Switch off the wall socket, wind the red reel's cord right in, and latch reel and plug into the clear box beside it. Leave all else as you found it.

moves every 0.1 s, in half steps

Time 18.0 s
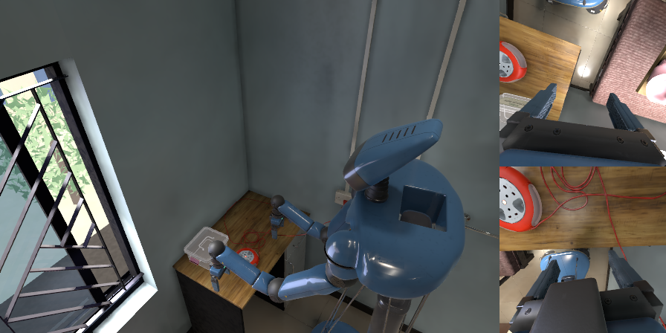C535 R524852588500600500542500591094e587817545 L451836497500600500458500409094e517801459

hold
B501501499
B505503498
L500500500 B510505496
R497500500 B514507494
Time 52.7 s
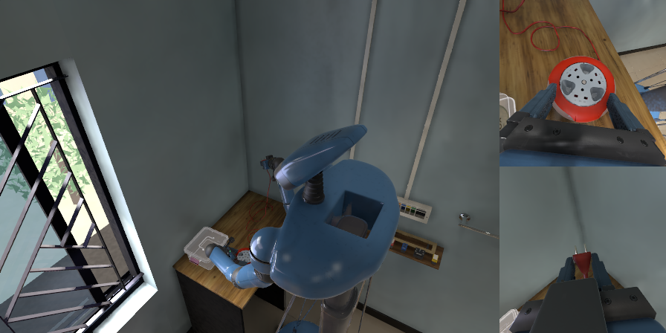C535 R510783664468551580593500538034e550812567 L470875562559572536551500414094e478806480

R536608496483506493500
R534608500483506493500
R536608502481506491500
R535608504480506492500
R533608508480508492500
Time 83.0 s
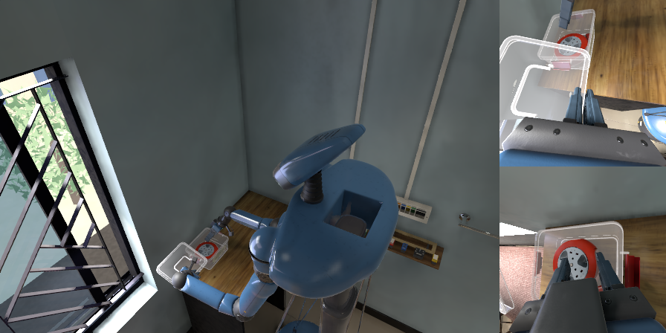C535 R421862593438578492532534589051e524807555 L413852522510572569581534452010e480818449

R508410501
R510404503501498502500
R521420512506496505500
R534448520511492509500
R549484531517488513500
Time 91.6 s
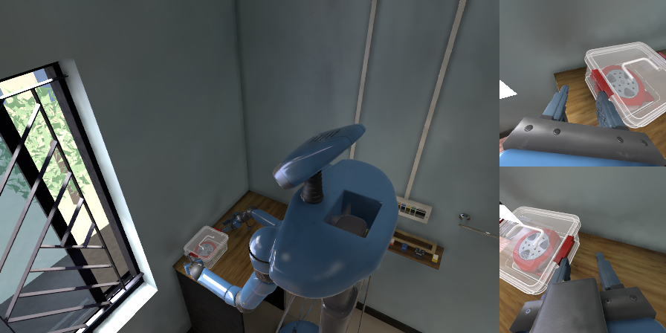C535 R440866614419558505505499600051e541815555 L400866551463557573589500546052e482817458

R488498479 L514498520
R486500478 L515500521
R486500478498498501503 L515500521
R488500479498496501503
R488502479 L513500518
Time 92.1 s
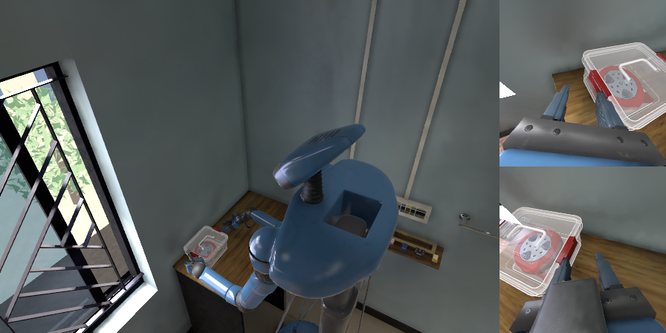C535 R439865613419558506506498600049e541815553 L401866552461557572588501547050e483817458

R489502478497496502500
hold
hold
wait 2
R500500497 L502500499
R515498514 L492496479
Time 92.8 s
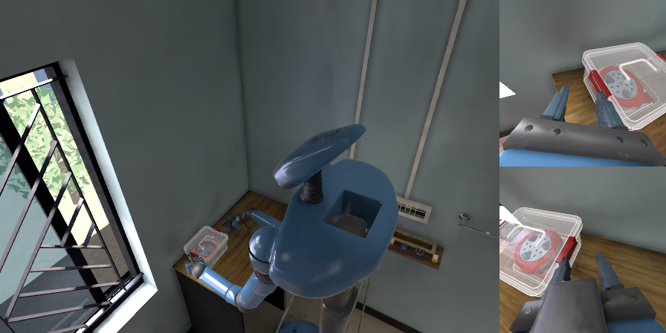C535 R439866613419558505506499600052e542815553 L401866552462557573589500546052e483817458

R535486522 L495486459
R553472516 L506472444
R566454499 L527456439
R572442488 L542444438
R563450485 L542452448
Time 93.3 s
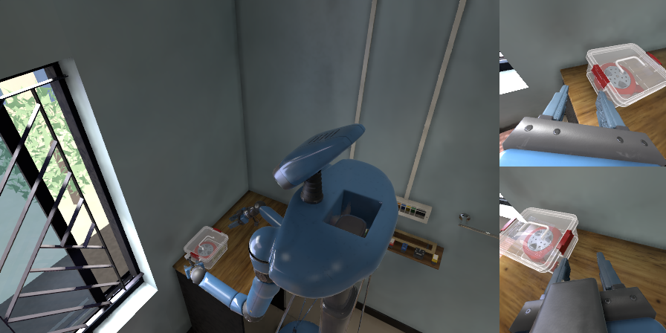C535 R454857615418558504505500600052e550819549 L405857538463557573589500545052e492821448

R546466489 L530466463
R523484494 L514484482
R504496499 L502496496
hold
hold
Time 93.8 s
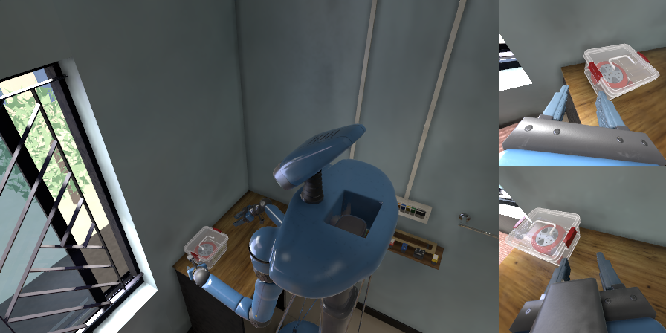C535 R460852613418558504505500600052e554820545 L409852533463557573589500545052e496822445

hold
hold
hold
hold
hold
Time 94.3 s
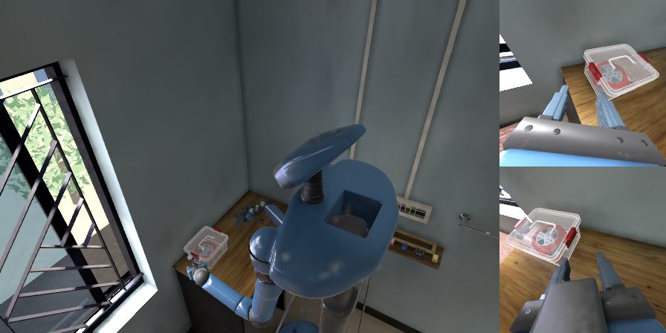C535 R460852613418557504505500600052e554820545 L409852533463557573589500545052e496822445

hold
hold
hold
hold
hold
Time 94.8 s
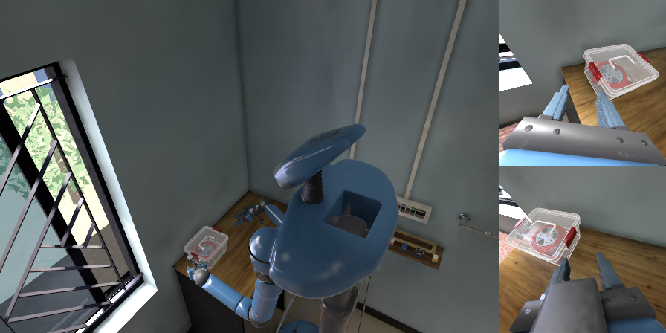C535 R460852613418557504505500600052e554820545 L409852533463557573589500545052e496822445

hold
hold
hold
hold
hold
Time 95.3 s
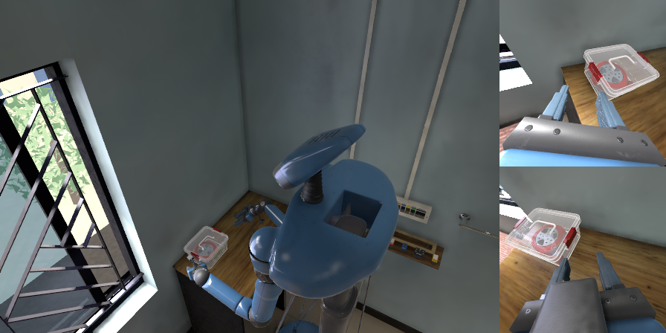C535 R460852613418557504505500600052e554820545 L409852533463557573589500545052e496822445

done
